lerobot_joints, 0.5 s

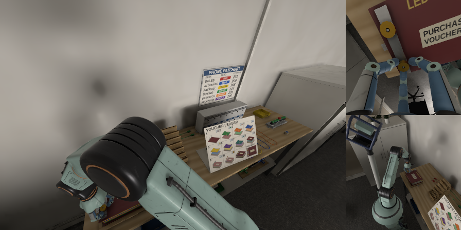R joints -47 38 97 -5 42 -170, 355 389 91, 0 0 -100, -75 -66 1, 26, tips 0 -19 147, 19 11 147, -18 10 147. Torso joints 318. Base. Camera 49 174 738, 75 -33 -57, -40 -91 0
{"j1.pos": -47.2, "j2.pos": 38.1, "j3.pos": 97.1, "j4.pos": -4.7, "j5.pos": 42.3, "j6.pos": -170.4, "grip.pos": 18, "thumb_x.pos": 0.0, "thumb_y.pos": -19.5, "thumb_z.pos": 147.1, "index_x.pos": 19.0, "index_y.pos": 11.1, "index_z.pos": 147.3, "middle_x.pos": -18.2, "middle_y.pos": 10.4, "middle_z.pos": 147.4, "t1.pos": 318.3, "forward.pos": 0.0, "left.pos": 0.0, "turn_left.pos": 0.0}

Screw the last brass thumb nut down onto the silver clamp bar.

{"j1.pos": -47.3, "j2.pos": 38.0, "j3.pos": 97.1, "j4.pos": -4.7, "j5.pos": 42.3, "j6.pos": -161.8, "grip.pos": 3, "thumb_x.pos": 0.0, "thumb_y.pos": -1.1, "thumb_z.pos": 138.5, "index_x.pos": -2.7, "index_y.pos": -1.0, "index_z.pos": 135.8, "middle_x.pos": 3.9, "middle_y.pos": -2.4, "middle_z.pos": 135.2, "t1.pos": 318.3, "forward.pos": 0.0, "left.pos": -0.1, "turn_left.pos": 0.0}
